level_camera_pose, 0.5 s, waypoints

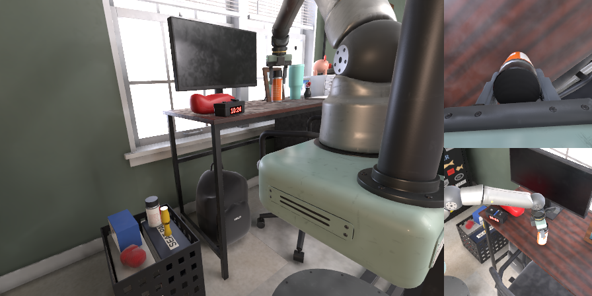R 274 -8 1062, 0 98 17, 100 0 0, 51. Base. Camera 872, -2 29 96, 100 6 0
R568498516500598517600500500051 B500500500

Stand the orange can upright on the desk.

R568505516500598518600500500045
